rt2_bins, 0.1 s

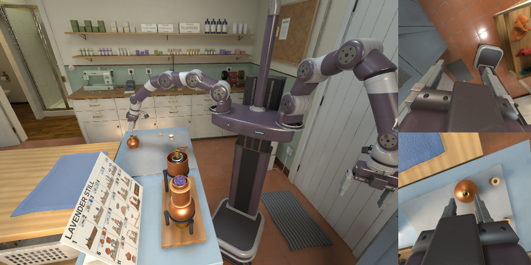R 236 -771 1000, 16 -25 -96, -85 -53 0, 44. L 332 456 1116, 0 0 -100, 0 -100 0, 94. Base. Camera 966 200 1585, -76 -44 -48, -50 86 1

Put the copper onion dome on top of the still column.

0 129 127 124 128 128 128 136 128 128 128 128 128 128 0 128 128 128
